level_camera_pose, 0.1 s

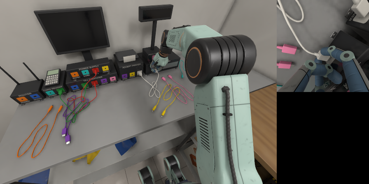R 126 448 629, -12 95 28, -35 -31 88, 22, tips 0 28 102, 14 -5 143, -14 -5 143. Base. Head -21 47. Camera 491, 0 73 68, 100 0 0
R531612407488595528465469588022t500500500i500500500m500500500 B500500500 E500500

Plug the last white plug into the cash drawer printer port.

R531612408487594530465467588007t500499501i476502489m524501488
